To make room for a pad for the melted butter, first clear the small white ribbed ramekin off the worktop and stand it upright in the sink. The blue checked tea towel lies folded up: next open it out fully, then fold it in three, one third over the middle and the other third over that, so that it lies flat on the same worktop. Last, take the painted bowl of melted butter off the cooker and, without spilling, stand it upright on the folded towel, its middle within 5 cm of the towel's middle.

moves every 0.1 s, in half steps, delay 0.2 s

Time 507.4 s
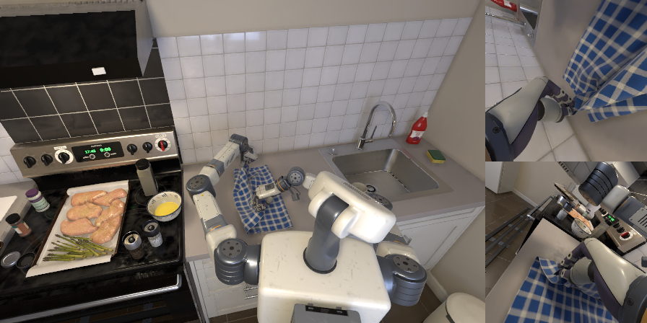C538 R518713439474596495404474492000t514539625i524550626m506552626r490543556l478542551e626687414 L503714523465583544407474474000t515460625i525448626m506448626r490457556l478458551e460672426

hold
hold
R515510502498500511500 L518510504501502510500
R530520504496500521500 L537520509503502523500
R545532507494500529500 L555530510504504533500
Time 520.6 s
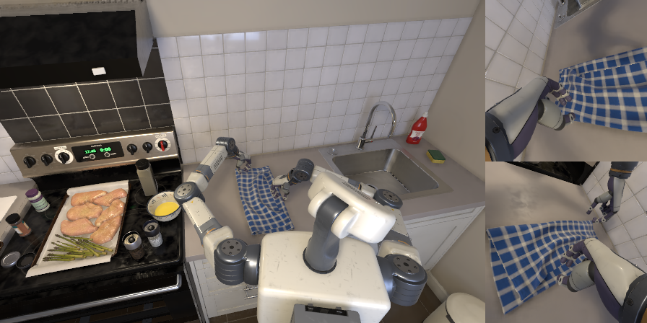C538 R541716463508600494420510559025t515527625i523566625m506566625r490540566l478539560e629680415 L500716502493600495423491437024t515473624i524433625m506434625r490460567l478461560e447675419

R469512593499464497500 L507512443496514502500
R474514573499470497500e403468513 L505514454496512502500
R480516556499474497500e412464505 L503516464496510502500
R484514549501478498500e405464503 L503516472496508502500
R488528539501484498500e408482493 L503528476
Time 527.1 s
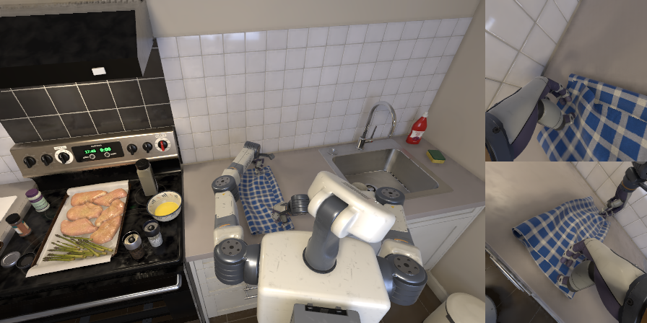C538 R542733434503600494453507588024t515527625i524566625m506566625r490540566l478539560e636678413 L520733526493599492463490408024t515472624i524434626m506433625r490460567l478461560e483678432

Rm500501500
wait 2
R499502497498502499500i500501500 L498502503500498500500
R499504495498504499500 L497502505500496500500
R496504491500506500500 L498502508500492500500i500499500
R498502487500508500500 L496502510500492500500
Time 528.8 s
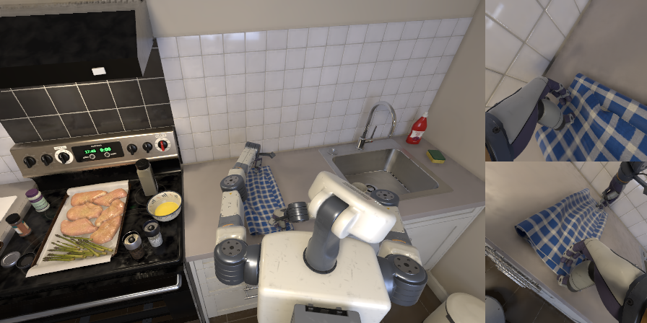C538 R541735429503600494464507593026t515527625i524567626m506567626r490540566l478539560e632681414 L519735530495599491476490403023t515472624i524435625m506434625r490460567l478461560e492677432

Ri500497500
Rm500499499 Li500496501m500499501
R499500497i500497499 L498498499
R499482497m500499499 L498482496
R500462500 L497460493
R504442505i500501500e509460505 L495440485i500501500
R514438508502498501500m500501501 L492432471503500499500m500500499
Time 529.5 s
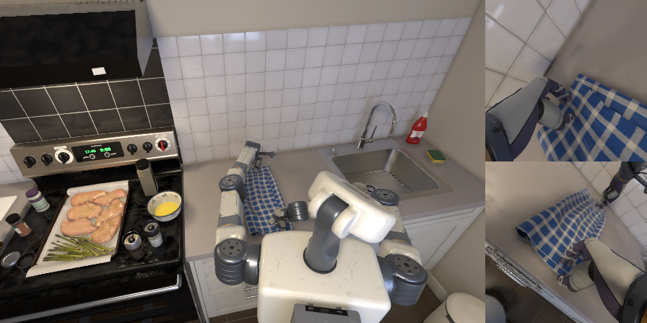C538 R541731428503600493464507593024t515527625i524564625m506566625r490540566l478539560e632680414 L519731529494599491476490403026t515472624i524431626m506433626r490460567l478461560e488676432

R528446515507496504500 L484438450504502498500i500503499e391482483
R540458522510492506500 L477444434505506496500
R552466530514492508500 L473450418505508496500
R559468534514490508500 L473450406508508495500
R564468534516490508500 L470448400508508495500
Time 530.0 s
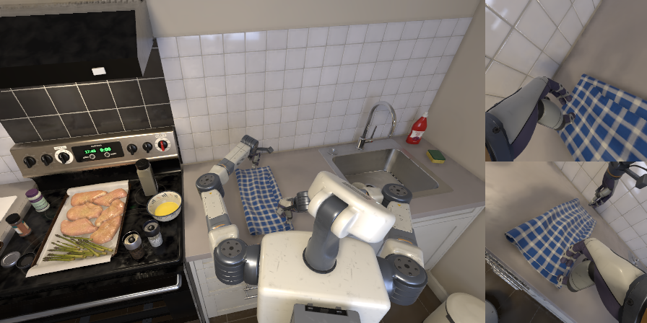C538 R548719433499600500460500592025t515527625i524566625m506567626r490540566l478539560e643672411 L514716517496600496473495404024t515472624i524434625m506433625r490460567l478461560e463672427

R564468534516490508500 L468446399508508495500e401482444
R562468536515490509500 L468448399506508494500
R564470537514490508500 L468448399506508494500
R562470536514490508500e563486443 L469448401506508494500
R564470537515490509500 L469446401505508496500
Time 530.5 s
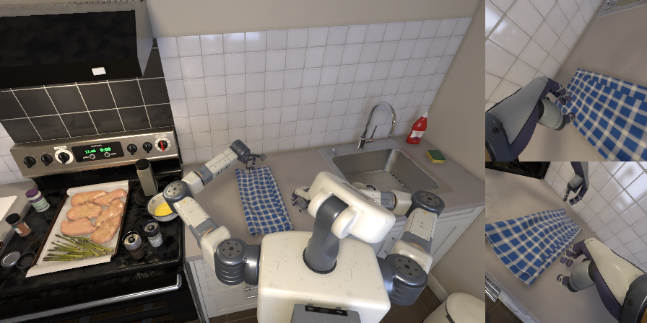C538 R564711442491599513453485587025t515527625i524566625m506567626r490540566l478539560e662671398 L507703492500600504467503406024t515472624i524434625m506433625r490460567l478461560e437669412

R564468537515490509500 L469446401506508494500
R565470535515490509500 L469446401508510495500
R564468537516490508500 L469446401508510495500
R562470536516490508500 L468446403508508495500
R561472535514490508500 L470450407505508496500
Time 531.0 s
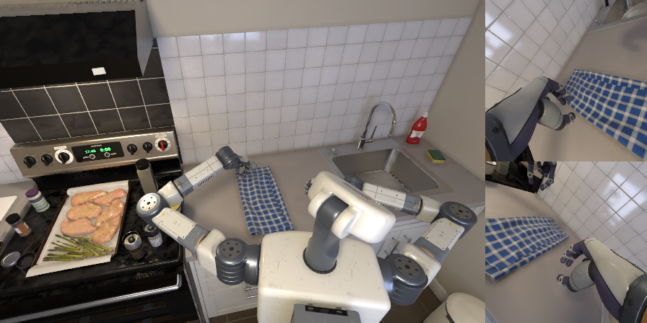C538 R580703452482595524447470579025t515527625i524566625m506567626r490540566l478539560e675669383 L499690467504599511460512409024t515472624i524434625m506433625r490460567l478461560e421666393

R556474532514492508500 L472454415505508496500
R543480526510494506500 L479462435504506498500
R529486518507496504500 L484472453504504498500
R515492509503498502500 L491486476
R506498506
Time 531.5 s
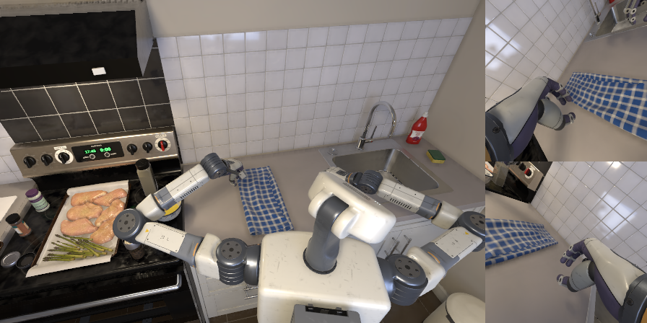C538 R592696459475591532444459572025t515527625i524566625m506567626r490540566l478539560e681667373 L493679448507598516456517412024t515472624i524434625m506433625r490460567l478461560e413663376

hold
hold
hold
Ri500502501
Rt500494501i500510502m500504500r500499502
Rt500480502i499523503m500516502r500498517l502497509
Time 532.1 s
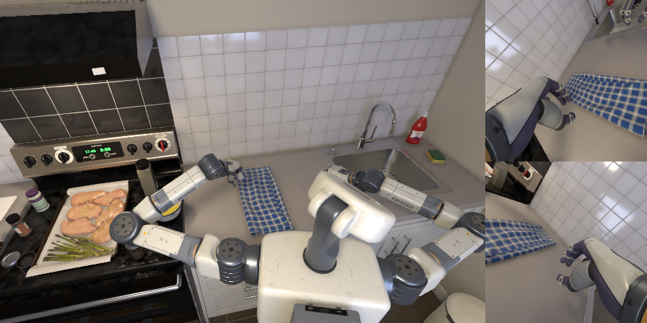C538 R592696460474591533444458571025t515527625i524566625m506567626r490540566l478539560e681667373 L493679447508598516456517412024t515472624i524434625m506433625r490460567l478461560e412663375

R500500500t500468500i498529500m499527502r497519546l500506534
Rt500468497i497527497m498530500r496557552l496535547
Ri498518496m498522499r496562537l490563533
Rm499514497r500549510l493556511
Rt501496499i500504499m499507498r501519498l498530496
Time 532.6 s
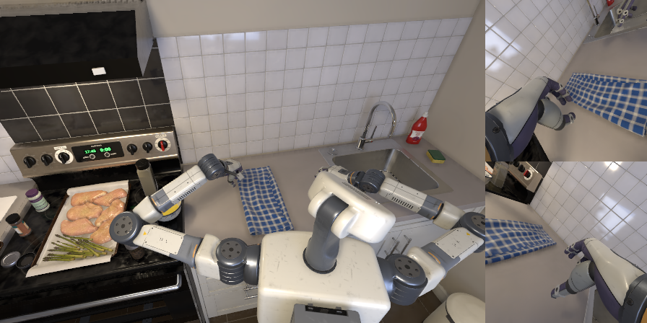C538 R592696460474591533444458571094t515492624i521602625m505599627r486585623l475570609e681667373 L493679447508598516456517412024t515472624i524434625m506433625r490460567l478461560e412663375

Rr501509498l500512494
B499501502
B498504510
B498508523
B496514538
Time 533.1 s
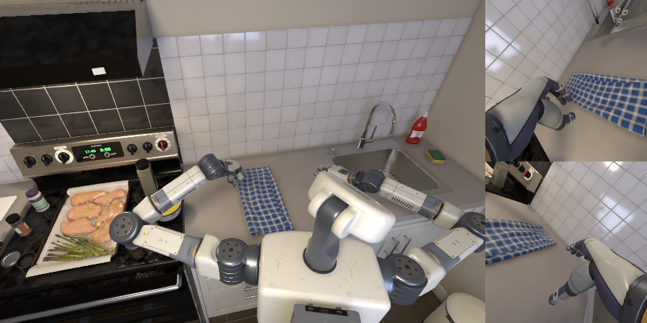C538 R591696460474591533443458571096t515488623i521606624m504606625r487607622l472601604e680667374 L491679446507598516457517412024t515472624i524434625m506433625r490460567l478461560e411663373

B494519551
B494523561
B494526569
B495528575
B496530577
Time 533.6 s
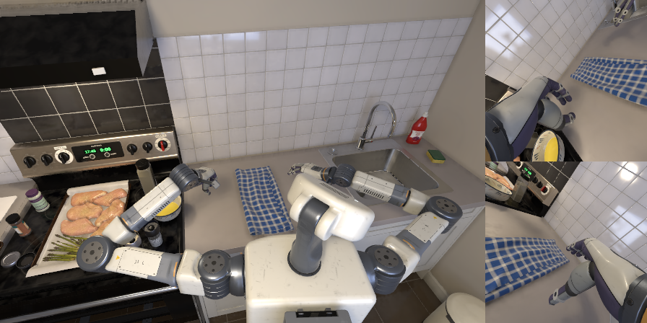C538 R554696464468591527431458559096t515488623i521606624m504606625r487607622l472601604e658667396 L459679431504598517474518405024t515472624i524434625m506433625r490460567l478461560e394663345

B498530577
B500528573
B501526569
B502522559
B503518549
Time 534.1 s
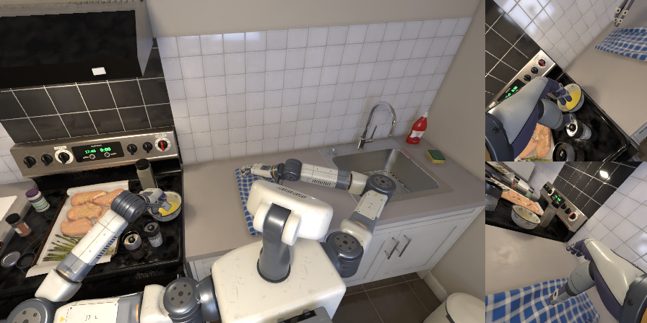C538 R500696460462591518417458538096t515488623i521606624m504606625r487607622l472601604e619667423 L417679403500598518501518402024t515472624i524434625m506433625r490460567l478461560e379663302

B503513536
B502508523
hold
hold
hold
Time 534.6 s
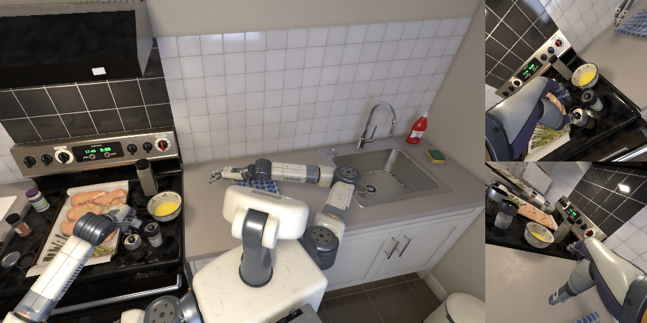C538 R477696456461591513414458528096t515488623i521606624m504606625r487607622l472601604e599667433 L401679389498598517512518402024t515472624i524434625m506433625r490460567l478461560e375663284

hold
hold
hold
hold
hold
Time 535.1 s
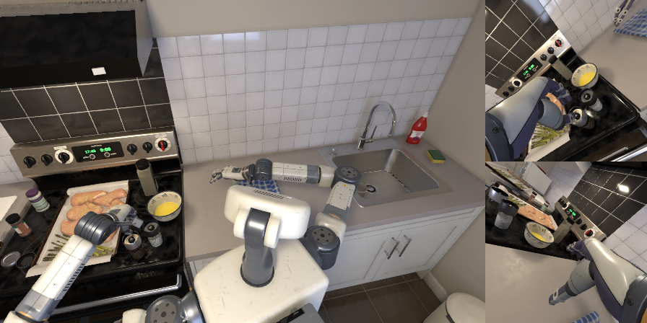C538 R478696456460591513414458528096t515488623i521606624m504606625r487607622l472601604e600667433 L402679390498598517512517402024t515472624i524434625m506433625r490460567l478461560e375663285

R498500499t500503500i500499500m500498500r500499500l500501500
R482502498501498503500t500516501i500488501m500487500r500488500l500489505
R463504496501496505500t499516501i500487501l500490505
R439506493502492508500t499515500i500487500m500488500r500489500
R424508491503490511500t500513500i500488500m500488500r500489500l501488501
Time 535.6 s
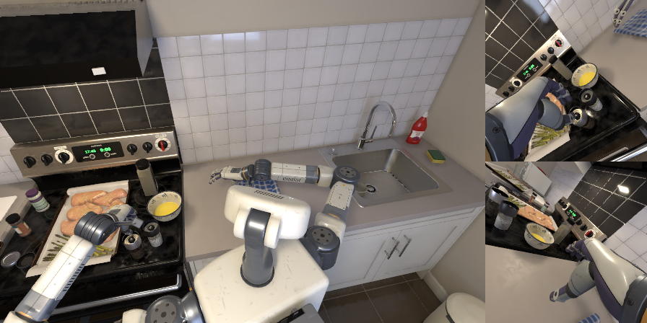C538 R474696455458590513414456527081t515500624i521595625m504596625r487597622l472593608e597668434 L402679389497598517512517402024t515472624i524434625m506433625r490460567l478461560e375663285

R410512490503488514500t500513500i500488500m500488500r500488500l500489500
R403512490503488514500t500506500i500488500m500488500r500488500
R400510488503488514500t500504500i500495500m500495500r500490500
R400510488502488515500t500502500i500496500m500495500r500495500e419522518
R409510489502488515500t500504500m500499500r500496500
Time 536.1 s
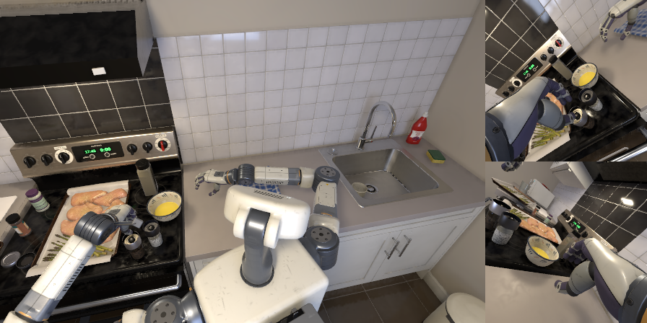C538 R452699453448585510417447517050t515514624i521579625m504580625r487581622l472579609e579675440 L402679390497598517512517402024t515472624i524434625m506433625r490460567l478461560e375663285

R421508491504490512500t501516498i500491499m500496499
R441506492504494509500t500505500i500497500m500498500r500499500
R461504495503496507500t500497500i500501500m500499500
R480502497500498504500
hold
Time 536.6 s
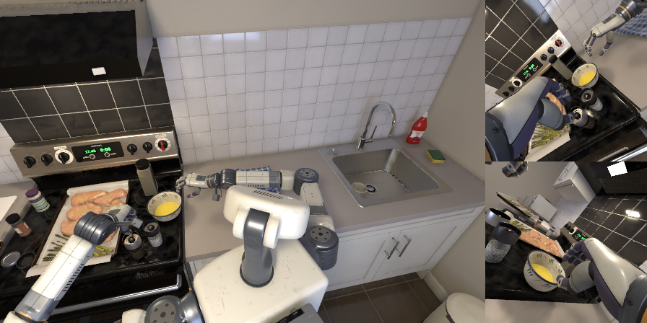C538 R433701450440579508421439510038t515522624i521574625m504577625r487577622l472579609e564679442 L402679390498598517512517402024t515472624i524434625m506433625r490460567l478461560e375663285

hold
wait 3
R501500503
hold
hold
hold
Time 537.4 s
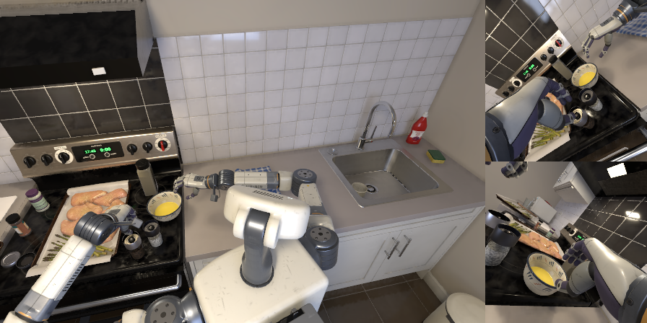C538 R432700450439579507422438510045t515517624i521577625m504577625r487578622l472579609e563679443 L402679390498598517512517402024t515472624i524434625m506433625r490460567l478461560e375663285

R494518499t500503500i500498500r500497500l500498500
R488538497t501515498i500493499m500497499
R480558495t500506500i500497500m500499500
R477566495t501516497i500491499m500494500
R479564496t499493501i500502501m500499501
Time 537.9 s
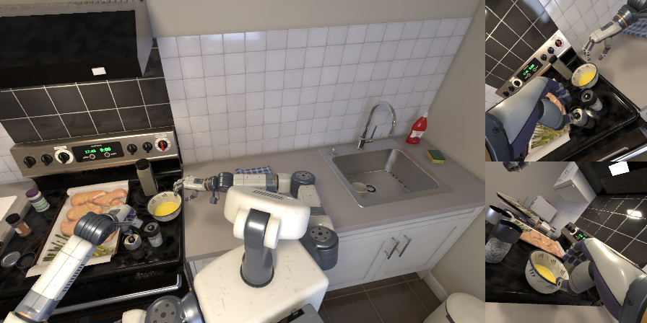C538 R430707450439579507422438510033t516526623i521572625m504575624r487575622l472578609e561683442 L402679389498598517512517402024t515472624i524434625m506433625r490460567l478461560e375663285

R485554498
R488546500
R490544501i500502500
R491542499
R492536502
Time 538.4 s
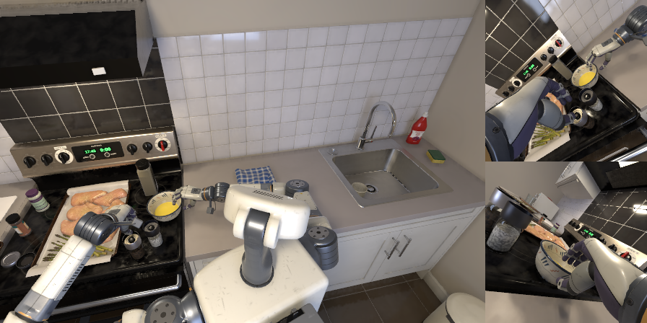C538 R426720449439579507422438510039t514520624i521574626m504574625r487575622l472578609e556692439 L402679390498598517512517402024t515472624i524434625m506433625r490460567l478461560e375663285

R496522500
hold
hold
Rt501505500i500495500m500495500r500494500l500494500
hold
Ri500495500m500495500r500494500l500494500
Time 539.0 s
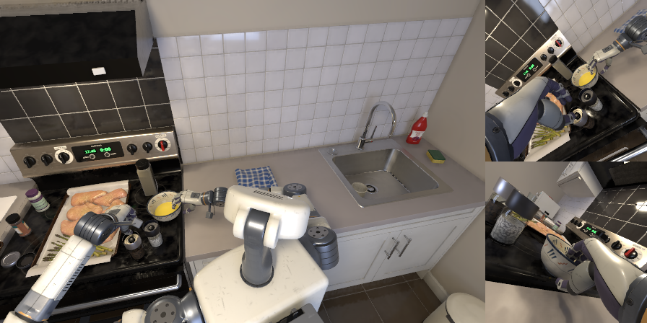C538 R425725450439579507422438510040t514520624i521574625m504574625r487575622l472577609e555695438 L402679390498598517512517402024t515472624i524434625m506433625r490460567l478461560e375663285

Rt500503500i500495500m500495500r500494500l500495500
Rt500503500i500495500m500495500r500494500l500495500
Ri500495500m500495500r500494500l500498500
Rt500503500i500495500m500495500r500494500l500501500
Rt500503500i500495500m500495500r500494500
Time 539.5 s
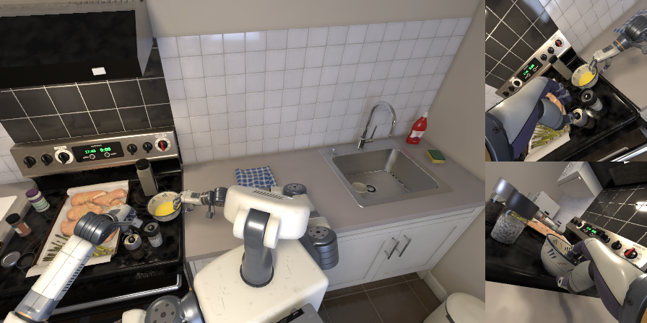C538 R425725449439579507422438510025t515526624i521565626m504565625r487564622l472569609e555695438 L402679389498598517512517402024t515472624i524434625m506433625r490460567l478461560e375663285

Rt500504500i500494500m500495500r500494500
Rt500504500i500494500m500495500r500494500
Rt500504500i500494500m500495500r500499499
Rt500504500i500494500m500495500
Rt500504501i500494500m500494500
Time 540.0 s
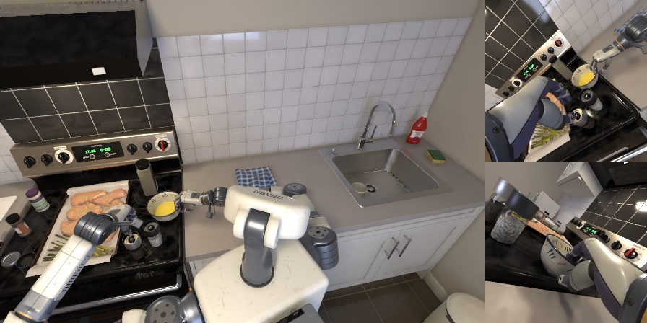C538 R425725450439579507422438510014t515530624i521558626m504559626r487558623l472570609e555694438 L402679390498598517512517402024t515472624i524434625m506433625r490460567l478461560e375663285

Rt500504500i500498499m500495499
Rt500505500i500499499m500496500
Rt500508498i499492497m500498499
Rt502523491i499486494m501495497r501498499l500499500
Rt505536482i498481491m501492495r501496499l500498500
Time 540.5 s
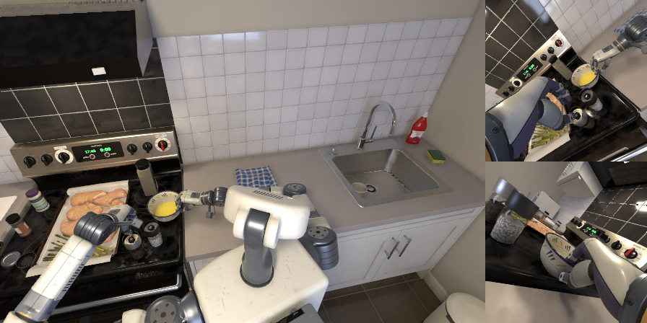C538 R425725450439579507422439510004t515533625i521553626m504551626r487558621l472570609e555695438 L402679390498598517512517402024t515472624i524434625m506433625r490460567l478461560e375663285

Rt506540478i498482491m501491495
Rt506540479i497482491m500490495l500498500
Ri497479490r500496498l501498500
Rt505537480m501489494
Rt505538480r500497499l500498500
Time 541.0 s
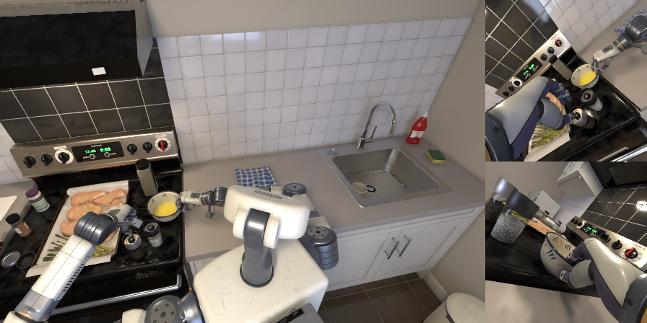C538 R425726450439579507421439510000t516536624i521550626m503551625r488556621l472568609e555694438 L402679390498598517512517402024t515472624i524434625m506433625r490460567l478461560e375663285

hold
R500496500
R500494500
R503480499r500497499l500498500
R503464499
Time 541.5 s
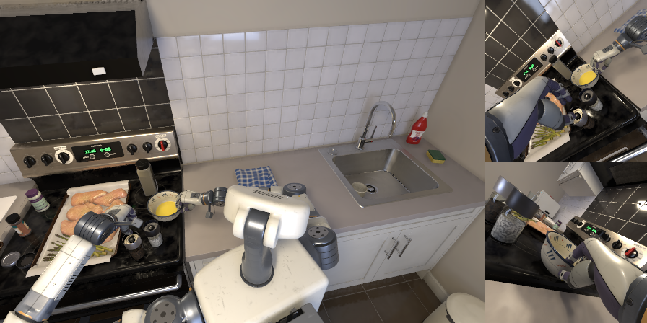C538 R425726450440579507421439510000t516536624i521549625m508549624r488555621l472566609e555694438 L402679390498598517512517402024t515472624i524434625m506433625r490460567l478461560e375663285

R505452499
R505452499
R505454499
R504458500t505539479i497480490m497489494l501498500
R504474500501500503500
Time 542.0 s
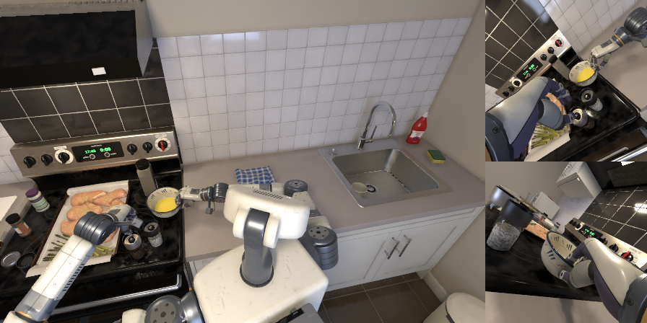C538 R426717450439579507421439510000t516535624i521549625m508549624r487555621l472565609e556689440 L402679390498598517512517402024t515472624i524434625m506433625r490460567l478461560e375663285

hold
Rm500491495r501497499
hold
hold
R518498502501502503500
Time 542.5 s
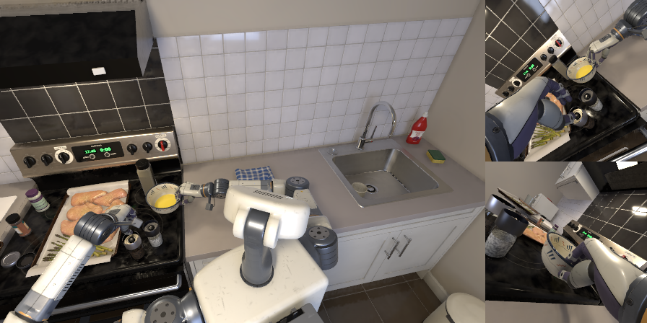C538 R426713450439579507422439510000t516535624i522550625m504549625r488554621l473563609e557688441 L402679390498598517512517402024t515472624i524434625m506433625r490460567l478461560e375663285

R535496505502504501500
R558496509500506500500
R573494512500508500500
R588498514500510500500
R594496515500510500500e589498484
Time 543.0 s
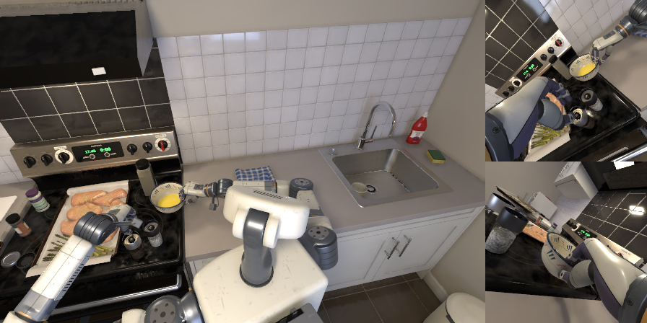C538 R434713451440579509421439512000t516536624i522550625m503549625r488554621l473563609e567690440 L402679390498598517512517402024t515472624i524434625m506433625r490460567l478461560e375663285

R600498517500512500500i497481491m501492496l499499500e594490480
R602496518500512500500e595486476
R603496516499512497500e590486471
R602494518499512497500
R601498515499512497500i498480490l500498500
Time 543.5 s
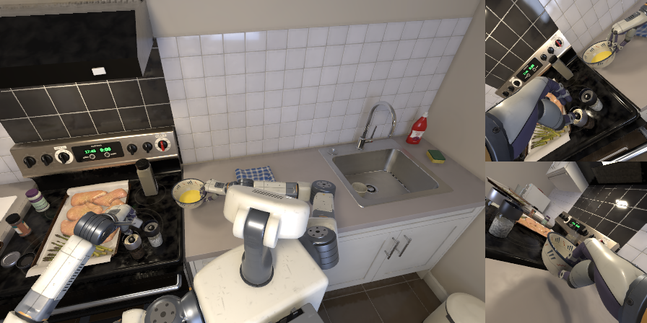C538 R459713456442580515422441520000t516536624i521550626m503549625r488554621l472563609e589688434 L402679390498598517512517402024t515472624i524434625m506433625r490460567l478461560e375663285

R600496517500510500500
R600496517500510500500
R602498518501512498500
R601498515499512497500i498479490m502492495l500498500
R602496518501512498500
